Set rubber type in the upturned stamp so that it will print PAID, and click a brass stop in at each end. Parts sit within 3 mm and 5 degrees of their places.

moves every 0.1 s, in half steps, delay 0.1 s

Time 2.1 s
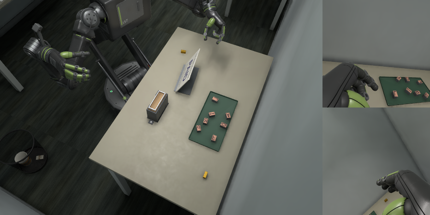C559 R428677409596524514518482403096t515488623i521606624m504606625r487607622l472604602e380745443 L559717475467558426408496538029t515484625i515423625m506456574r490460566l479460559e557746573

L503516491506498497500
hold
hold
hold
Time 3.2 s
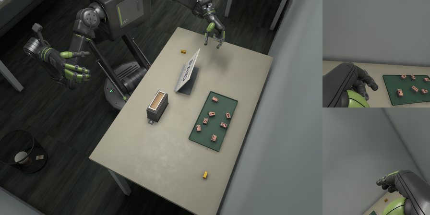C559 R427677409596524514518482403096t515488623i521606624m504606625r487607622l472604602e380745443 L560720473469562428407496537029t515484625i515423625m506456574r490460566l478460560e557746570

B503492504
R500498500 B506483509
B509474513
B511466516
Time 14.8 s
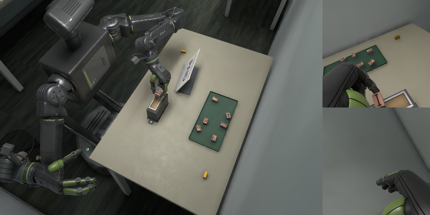C559 R441676308585524548552482417096t515488623i521606624m504606625r487607622l472604602e385745323 L493732411482593467412500547012t515471624i515433625m506455562r490457556l478458551e515707504

L497520506
L496520504500496500500
L497518503
L500514503
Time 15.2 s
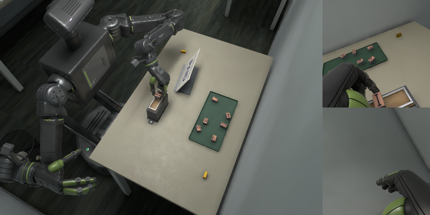C559 R441676308585524548552482417096t515488623i521606624m504606625r487607622l472604602e385745323 L493737411483593466411500545012t515471624i515433625m506455562r490457556l478458551e515710505

L500510503
L500508503
L500506503
L500506503
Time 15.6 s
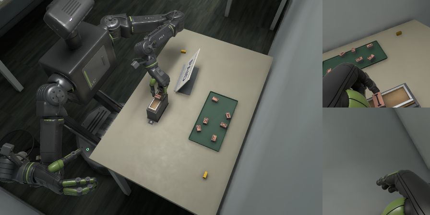C559 R441676308585524548552482417096t515488623i521606624m504606625r487607622l472604602e385745323 L493739411483593466411500545012t515471624i515433625m506455562r490457556l478458551e515712505

L500506503
L500508503e499498504
L500506503
L500504503
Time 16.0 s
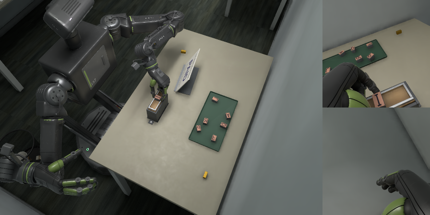C559 R441676308585524548552482417096t515488623i521606624m504606625r487607622l472604602e385745323 L493741411483593466411500545012t515471624i515433625m506455562r490457556l478458551e515713505

hold
hold
Lt500491498i502510498
L499498501t500497499i501503499
Lt500501500i500499500
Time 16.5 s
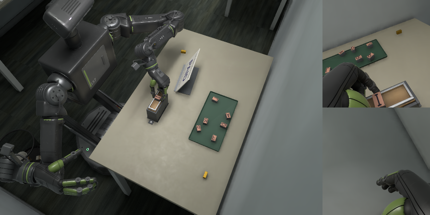C559 R441676308585524548552482417096t515488623i521606624m504606625r487607622l472604602e385745323 L493741411483593466411500545012t515471624i515433625m506455562r490457556l478458551e515713505

L501496501t500503500i499497500
L500488503t500505500i499495500
L503478503t500513500i500489500m500501505r500502504l501502502
L516460496503502497500t500511500i500493500m500502507r500501504l500501503
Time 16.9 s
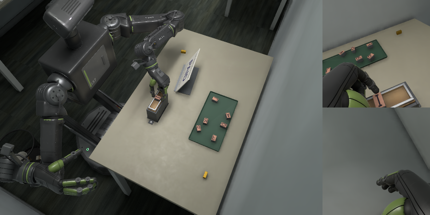C559 R442676308585524548552482417096t515488623i521606624m504606625r487607622l472604602e385745323 L493740411483593466411500545019t515475625i515428625m506455563r490457556l478458551e515712505

L535450487508502494500t500507500m500502508r500502507l501502506
L565462477515502493500m500500506
L587480468518504490500m500499505r500500504l500500503
L596496465521504487500r500500502l500500502
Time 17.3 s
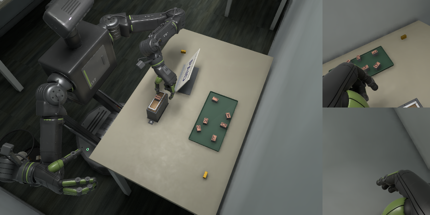C559 R441676308585524548552482417096t515488623i521606624m504606625r487607622l472604602e385745323 L503732408486596474411500546030t515484625i515422626m506457572r490460563l479461557e516706502

L593508465522504486500m500500502r500500502
L593516465525506486500e502482449
L590520465527506484500r500500502l501500501
L586522466527506481500
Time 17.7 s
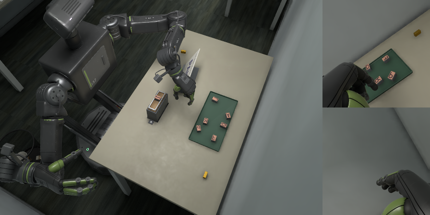C559 R442677308585524548552482417096t515488623i521606624m504606625r487607622l472604602e385745323 L524734400495600493413499550030t515484625i515422626m506457574r490459565l478461559e517703493

L583524466525506480500
L584530468525506480500
L586532466524506481500
L586536466522504483500e486498431
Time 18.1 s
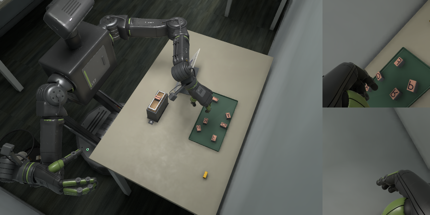C559 R442676308585524548552482417096t515488623i521606624m504606625r487607622l472604602e385745323 L544740394508599513416500554030t515484625i515422626m506457574r490459566l479461559e516701479

L586540466521504484500
L577538472517504486500
L565538477513504487500
L546534484508502491500
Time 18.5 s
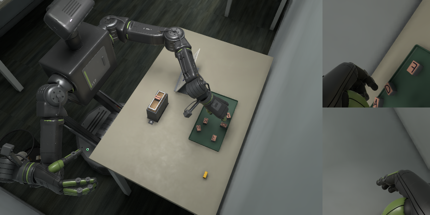C559 R442677308585524548552482417096t515488623i521606624m504606625r487607622l472604602e384745323 L562747387517595527417499556030t515484625i515422626m506457574r490459566l479461559e513703464

L530528490506502494500
L517518494
L507512498
L501504501500500497500
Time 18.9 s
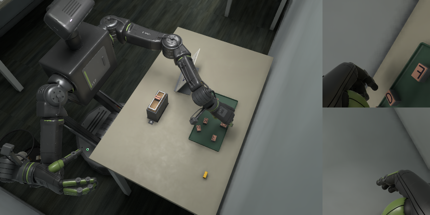C559 R442676308585524548552482417096t515488623i521606624m504606625r487607622l472604602e384745323 L568753385521593530418500557030t515484625i515422626m506457574r490459566l479461559e510706456

hold
hold
L501500501500498500500t500495500i500505500
L503502500500496500500
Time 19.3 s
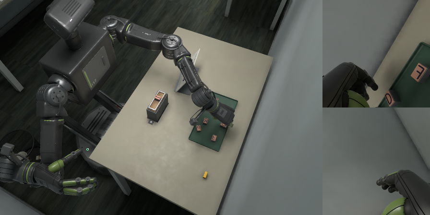C559 R442676308585524548552482417096t515488623i521606624m504606625r487607622l472604602e384745323 L568753385522593531417500557030t515484625i515422626m506457574r490459566l479461559e510707456

L504504499500494500500t500495500i500505500
L504504499500492500500t501495499i501505499m500500499r500500499
L504506499500492500500t501500500i500501500m500499500r500501500
L504508501500492500500t500499500m500500501
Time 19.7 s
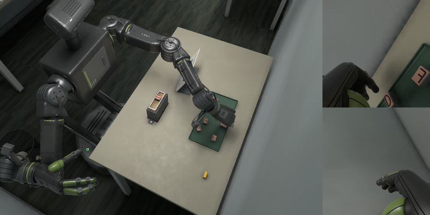C559 R442677308585524548552482417096t515488623i521606624m504606625r487607622l472604602e384745323 L569755384520593532415500552020t515478624i515429625m506457574r490459566l479461559e508707453

L501512501t500501500m500500501
L500516503
L500514503i500501500
L500512503
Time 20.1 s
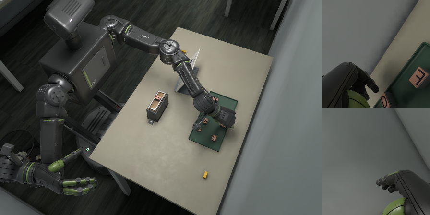C559 R442677308585524548552482417096t515488623i521606624m504606625r487607622l472604602e384745323 L570758384519593533413500550021t515478624i515428626m506457575r490460566l479461559e507709450

L499510501
L499510501
L499506501
L499504501
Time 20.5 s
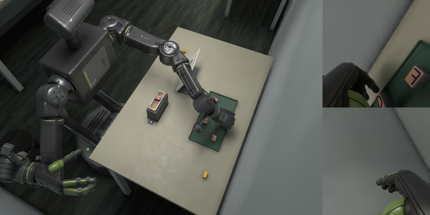C559 R442676308585524548552482417096t515488623i521606624m504606625r487607622l472604602e384745323 L570760384519593533413500550021t515478624i515428626m506457575r490460566l479461559e507710450

L497502503
L499500504
hold
hold
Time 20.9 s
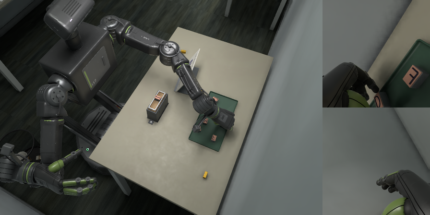C559 R442676308585524548552482417096t515488623i521606624m504606625r487607622l472604602e384745323 L570761384519593532413500550021t515478624i515428626m506457575r490460566l479461559e507711450

Lt500496500i500505500
hold
Lt500496500i500506500
Lt500496500i500506500
Li500506500
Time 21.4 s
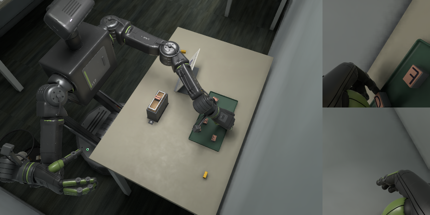C559 R442676308585524548552482417096t515488623i521606624m504606625r487607622l472604602e384745323 L570761384519593532413500550015t515475624i515433626m506457575r490460566l479461559e507711450

Lt500498500i500504499
Lt500494499i501507498m500500498r500499498l500500499
Lt501489497i502511496m500500497r500500497l500500497
L499496501t501488497m500500497l501500497
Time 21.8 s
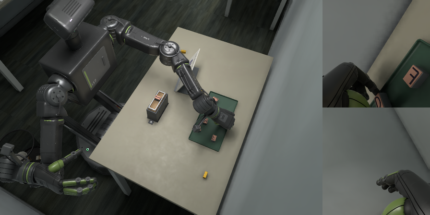C559 R442676308585524548552482417096t515488623i521606624m504606625r487607622l472604602e384745323 L570761384519593532413500550014t515475625i515435626m506457575r490460566l479461559e507711450

L499488501500502500500t501487497i502512497m500500497r500500497
L496476504497506500500m500500497r500500497l501499498
L487464510491522497500m500500497l500500498e530476558
L475458517487538493500m500500497r500500497l500500498e542478597
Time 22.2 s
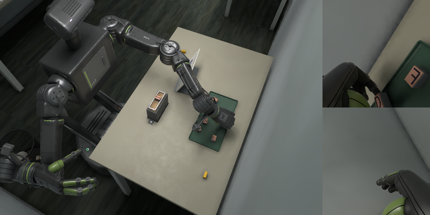C559 R442677308585524548552482417096t515488623i521606624m504606625r487607622l472604602e384745323 L570759384519593532414500552013t515474624i516436626m506456570r490460562l479460556e508710452

L458458526486550492500m500500497l500500498e541484615
L445462530484556490500
L441464532484560487500m500500497r500499497l500499498
L441468532486562486500
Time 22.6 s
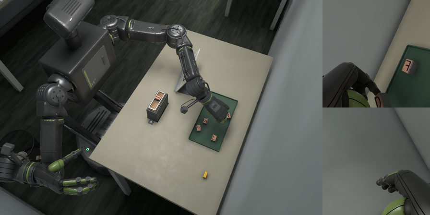C559 R442676308585524548552482417096t515488623i521606624m504606625r487607622l472604602e385745323 L562751388534593513438512577013t515474624i516436626m507456567r490460560l479460554e516706476

L441472532487562482500
L442476533490560479500m500499498r500499499l500499499
L440478533493560479500e491490584
Re500498500 L437478533497560477500e487478574
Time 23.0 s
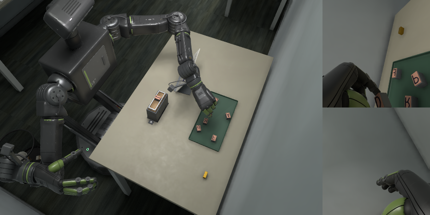C559 R442676308585524548552482417096t515488623i521606624m504606625r487607622l472604602e385745323 L551746392545589490475524594013t515474624i516436626m507456565r490459557l478459552e516707498

L438476532503560477500r500499499
L442480530510560479500
L451482528514556483500
L461484523515552487500
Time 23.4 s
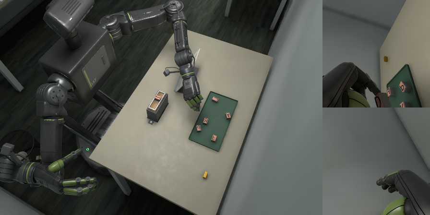C559 R442676308585524548552482417096t515488623i521606624m504606625r487607622l472604602e385745323 L538741398550580468522524595013t515474624i516436626m507455563r490458556l478458551e513700512

L462486522517554491500
L459484522517558491500
L458484523518562493500
L458484523517564494500
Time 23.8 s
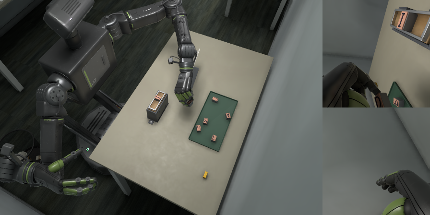C559 R442676308585524548552482417096t515488623i521606624m504606625r487607622l472604602e385745323 L527738403542581458564507577013t515474624i516436626m507455563r490458556l478458551e513699514

L458486520516564496500
L459488522516564496500
L456486522516564498500e509492459
L455486523514564500500e509488453
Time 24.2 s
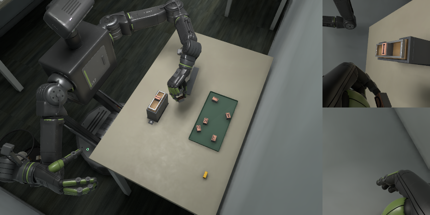C559 R442676308585524548552482417096t515488623i521606624m504606625r487607622l472604602e385745323 L518735407526584452589497545013t515474624i516436626m507455563r490458556l478458551e514701509

L452486523516564501500e508490452
L449488523516562501500e506490450
L451492522514558503500e505492449
L455494520514552505500e504496450
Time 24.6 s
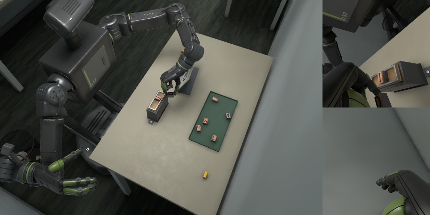C559 R442676308585524548552482417096t515488623i521606624m504606625r487607622l472604602e385745323 L507733411504589454600495498013t515474624i516436626m507455563r490458556l478458551e516698499

L462498519511542506500e502498460
L471502516509530503500t502487497i501511497r499499499
L480506512504520501500
L490506507501512501500
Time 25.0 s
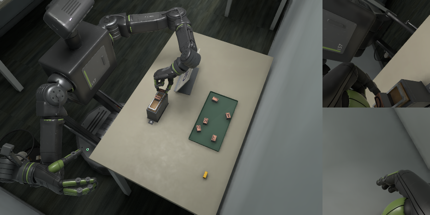C559 R442676308585524548552482417096t515488623i521606624m504606625r487607622l472604602e385745323 L497732416485593465592500460013t515474624i516436626m507455563r490458556l478458551e517698491

L496504504
hold
hold
L500500503
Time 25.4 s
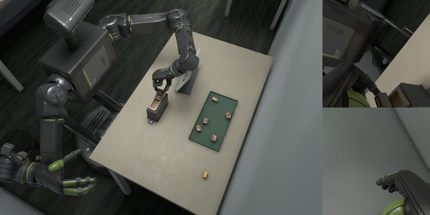C559 R442676308585524548552482417096t515488623i521606624m504606625r487607622l472604602e385745323 L496734416483593467590501456013t516474624i515436626m507455563r490457556l478458551e517699490

L500506503499502499500
L500512503499504499500
L499514501
L497512500
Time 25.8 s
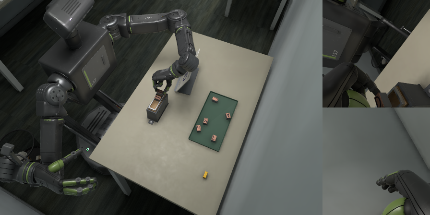C559 R442676308585524548552482417096t515488623i521606624m504606625r487607622l472604602e385745323 L496736417483593467589500454013t516474624i515436626m507455563r490457556l478458551e517699490

L497510500
L499508501
L499506501
L499506501
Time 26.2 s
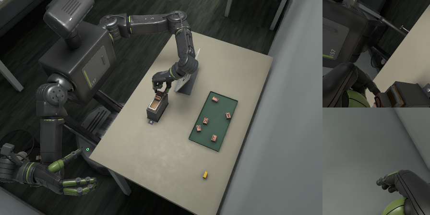C559 R442676308585524548552482417096t515488623i521606624m504606625r487607622l472604602e385745323 L495738416483593467589500454013t516474624i515436626m507455563r490457556l478458551e517701490

L499506501
L499508501
L499506501
L500504503
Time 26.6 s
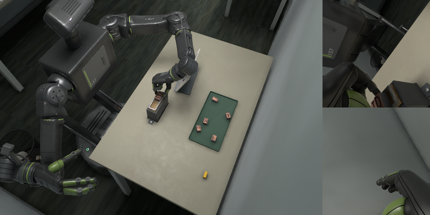C559 R442676308585524548552482417096t515488623i521606624m504606625r487607622l472604602e385745323 L495740416483593467589500454013t516473624i515436626m507455563r490457556l478458551e517702490

hold
hold
hold
Lt500494499i501506499
Lt499500500i500501500
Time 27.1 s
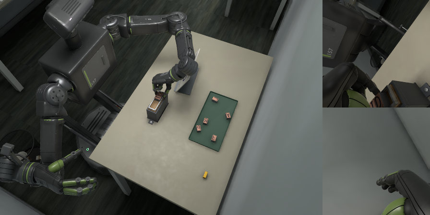C559 R442676308585524548552482417096t515488623i521606624m504606625r487607622l472604602e385745323 L495741416483593467589500454013t516473624i515435626m507455563r490457556l478458551e517702490

L499496501t500502500i500498500
L499494501t500504500i500496500
L499486501t500510500i500488499m500500502r500501502l500500502
L501478504499498499500t500510500i500488499m500501506r500502506l500500503
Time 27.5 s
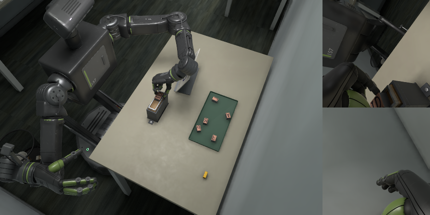C559 R442676308585524548552482417096t515488623i521606624m504606625r487607622l472604602e385745323 L495740416483593467589500454017t516476624i515433626m507455563r490457556l478458551e517702490

L513464501494484500500t500506500i500492500m500500506l500501504e499480516
L530454498492468500500i500498500m500500506r501502504l501503504e498476531
L554462494490454502500m500500505r500501504l501503504e498486534
L572480489492446503500t500499500m500501504r500500504l501501503e496496538
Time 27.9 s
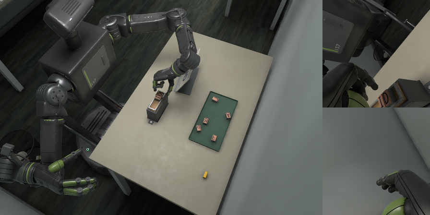C559 R442676308585524548552482417096t515488623i521606624m504606625r487607622l472604602e385745323 L499733415488592462594498465031t516484624i515422626m507456569r490460561l478460555e517699493

L578496486492442503500m500501503
L576502485492440503500l500500502
L572508486492438506500r500500501
L568510488492438506500t499500500e493508538
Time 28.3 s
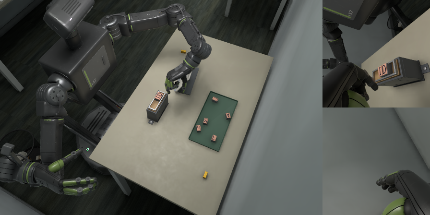C559 R442676308585524548552482417096t515488623i521606624m504606625r487607622l472604602e385745323 L513731412501589455600499502029t516484624i515422625m507457574r490460565l479461558e516699501

L565512488493438504500e495504531
L562512488494440506500e495504526
L562516488496438507500e496502518
L563518486496438507500e496500516
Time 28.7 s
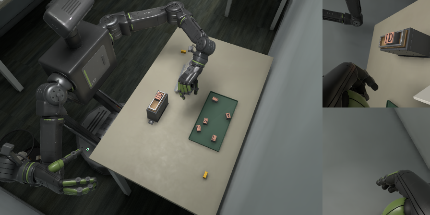C559 R442676308585524548552482417096t515488623i521606624m504606625r487607622l472604602e385745323 L529733409519587455588505546029t515483624i515422625m507457574r490460566l478461560e515701507

L565518485497440506500e499494504
L569520484502440507500e501486490
L570522482504440507500e504480476
L573526479507440507500e505474460
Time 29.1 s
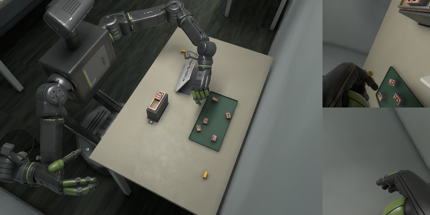C559 R442676308585524548552482417096t515488623i521606624m504606625r487607622l472604602e385745323 L547738406533589468553511584029t515483624i515423625m507457574r490460566l478461560e515700507

L575530478509442506500
L578532478511444506500
L573534479513450504500
L563532484513458501500
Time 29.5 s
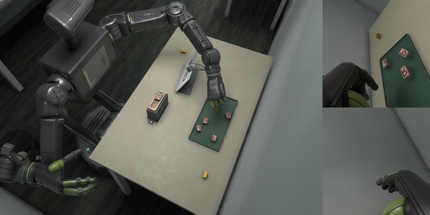C559 R442676308585524548552482417096t515488623i521606624m504606625r487607622l472604602e385745323 L564745402537592489511507599029t515483624i515422625m507457574r490460566l478461560e516695496

L545528488510470498500
L530522493507480498500e497494455
L514516497503488500500e498498473
L506508500501494499500
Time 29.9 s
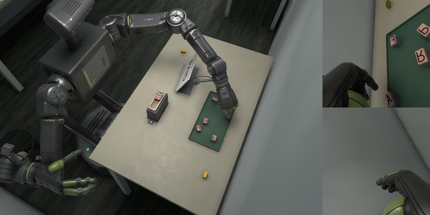C559 R442676308585524548552482417096t515488623i521606624m504606625r487607622l472604602e385745323 L575752400536593505487500599029t515483624i515422625m507457574r490460566l478461560e516694484

hold
hold
hold
L501502496t500498500i500502500
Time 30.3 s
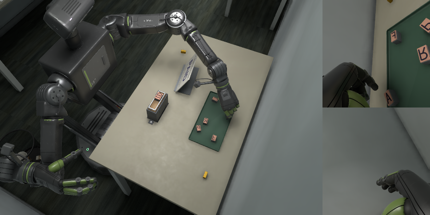C559 R442676308585524548552482417096t515488623i521606624m504606625r487607622l472604602e385745323 L576753399537593506484500599029t515483624i515422625m507457574r490460566l478461560e516694482

L501508490499504499500t500493499i500507499m500500499r500500499l501499499
L501516490t500498500i500502500m499500500r500500501l501500500
L501518496499502501500t500494499i500505499m500500499r500500499l501500499
L500516500t500499500i500501500m500500501r500500501l500500501
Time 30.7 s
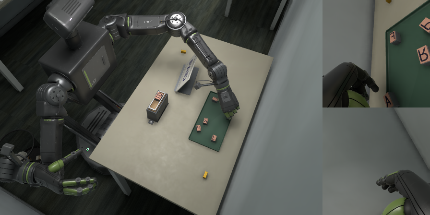C559 R442676308585524548552482417096t515488623i521606624m504606625r487607622l472604602e385745323 L576755397537593505486500599022t515479624i515427625m506457574r490460566l479461559e516697480

L500516503t500495499i500506499m500500499r500500499l500500499
L500512503t500500501i500501500m500500501r500500501l500500501
L499510501t500502501i500498501
L499508501
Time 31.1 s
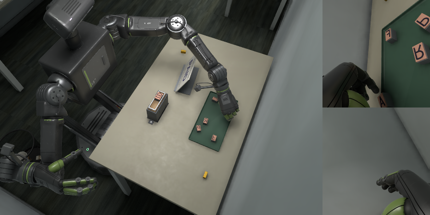C559 R442676308585524548552482417096t515488623i521606624m504606625r487607622l472604602e385745323 L577759397537593505486500599018t515477624i515430625m506457573r490460566l479461559e516699480

L497508503t500502500
hold
hold
L500498503
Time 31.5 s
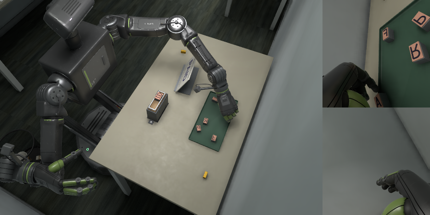C559 R442676308585524548552482417096t515488623i521606624m504606625r487607622l472604602e385745323 L576761397537593505486500599022t515479625i515427626m506457574r490460566l479461560e516700480

hold
Lt500494500i499506500
hold
Li500507500
Lt500495500i500507500
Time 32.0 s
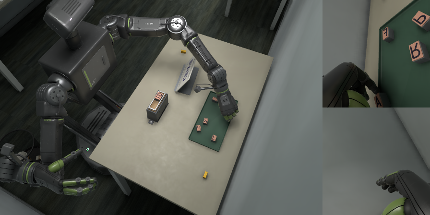C559 R442676308585524548552482417096t515488623i521606624m504606625r487607622l472604602e385745323 L577761397537593505486500599017t515475624i515431626m506457574r490460566l479461560e516700480

Lt500496500i501507500
Lt500497499i500505498r500500499l500500499
Lt501493498i502508497m500500498r500500498l500500498
Lt501488497i502511496m500500497r500500497l501500497
